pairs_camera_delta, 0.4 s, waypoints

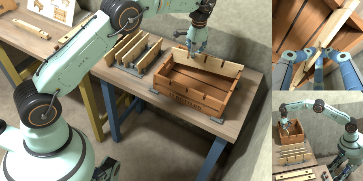R 260 -165 1033, 5 68 74, 42 -68 60, 2, tips 0 -12 146, 6 6 144, -4 6 144. Base. Camera 822, -3 -65 -76

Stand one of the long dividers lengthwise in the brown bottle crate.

position x=-8 y=+21 z=+4 rotation rx=+1.0 ry=+5.7 rz=+8.1 grip=+24 thumb thumb_x=+0 thumb_y=+27 thumb_z=-17 index index_x=-26 index_y=-18 index_z=-25 middle middle_x=+26 middle_y=-18 middle_z=-25
